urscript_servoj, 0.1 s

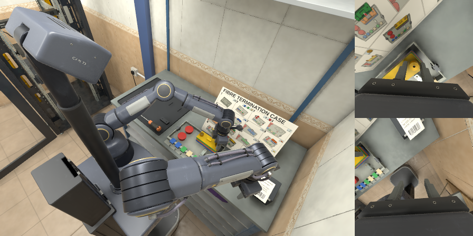R joints 30 -17 -1 114 -18 73 3, 242 -401 253, 0 0 -100, -50 -86 -1, 56. L joints -32 77 29 54 -45 75 17, 471 -207 71, 0 0 -100, -73 -68 0, 34. Torso joints 574. Base. Camera -80 -385 902, 49 43 -76, 68 -74 2
servoj([0.5201, -0.3020, -0.0134, 1.9917, -0.3119, 1.2795, 0.0564]) # right
rq_move(126) # right
servoj([-0.5584, 1.3393, 0.5086, 0.9347, -0.7811, 1.3050, 0.3001]) # left
rq_move(175) # left
set_torso([0.574])
set_base([0.000, 0.000, 0.0000])

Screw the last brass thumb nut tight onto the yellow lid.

servoj([0.5200, -0.3025, -0.0131, 1.9906, -0.3115, 1.2807, 0.0562]) # right
servoj([-0.5930, 1.3223, 0.4316, 0.9397, -0.7100, 1.2774, 0.7512]) # left
set_base([0.000, 0.000, -0.0001])
